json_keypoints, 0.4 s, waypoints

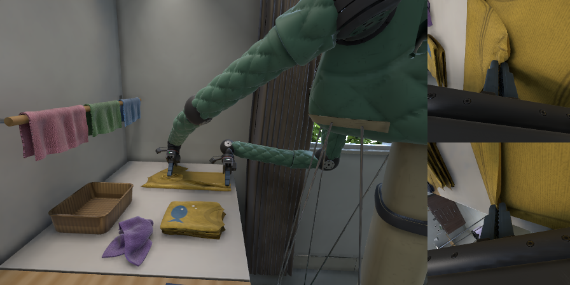R 526 -39 27, -37 60 -71, 37 -60 -71, 3. L 834 51 26, -37 60 -71, 37 -60 -71, 4. Base. Camera 35 839 494, 53 -81 -25, -83 -56 3
{"right": {"points": [570.1, -111.3, 111.8, 521.7, -31.8, 35.2, 530.3, -45.7, 18.8]}, "left": {"points": [877.9, -21.5, 111.2, 838.0, 43.7, 17.9, 829.1, 58.2, 35.0]}, "base": [0.0, 0.0, 0.000]}

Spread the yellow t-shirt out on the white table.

{"right": {"points": [569.5, -109.6, 112.9, 521.5, -30.9, 35.4, 528.9, -42.9, 21.2]}, "left": {"points": [878.6, -20.9, 111.5, 838.5, 42.9, 17.2, 828.7, 58.7, 35.7]}, "base": [-0.1, 0.1, 0.001]}
